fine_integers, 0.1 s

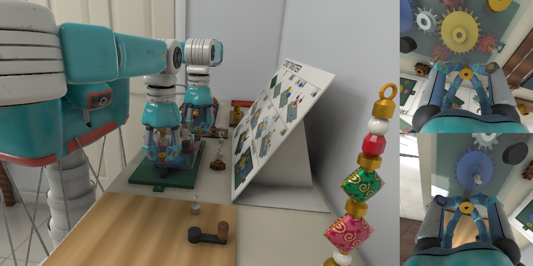R 379 -115 65, 0 0 -100, 93 -36 0, 20, tips 0 -16 122, 17 0 122, 0 17 123, -16 0 122. L 403 84 67, 0 0 -100, -96 29 0, 20, tips 0 16 122, 17 0 122, 0 -17 122, -17 0 122. Base. Camera 595 -604 314, -24 91 -34, 96 27 3
37867,-11538,6484,-25911,-17760,67,1981,0,-1650,12196,1712,0,12192,0,1671,12268,-1625,0,12193,40251,8381,6665,-18703,25220,43,1997,0,1648,12235,1651,0,12204,0,-1689,12226,-1690,0,12216,0,0,0

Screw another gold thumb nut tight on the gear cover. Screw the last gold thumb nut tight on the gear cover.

37815,-11430,6554,-29531,-10561,-45,492,0,-650,11696,212,0,11491,0,-29,11368,-225,0,11493,40281,8414,6743,-11539,29204,41,537,0,548,11735,151,0,11504,0,-189,11426,-190,0,11416,14,2,-4
